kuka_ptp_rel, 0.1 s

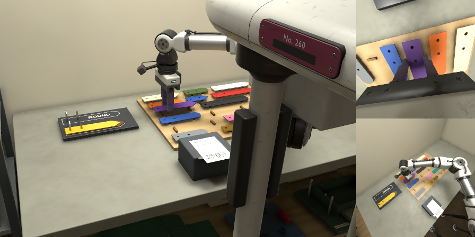R joints 40 98 -95 89 98 -86 -41, 800 39 46, 0 0 -100, 100 -1 0, 39. Torso joints 615. Base. Camera -343 493 620, 82 -35 -45, -39 -92 1

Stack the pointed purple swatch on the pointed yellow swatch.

PTP_REL {A1 -1.21, A2 0.42, A3 0.75, A4 -0.29, A5 0.41, A6 -0.80, A7 1.03}
GRIP(30.0)
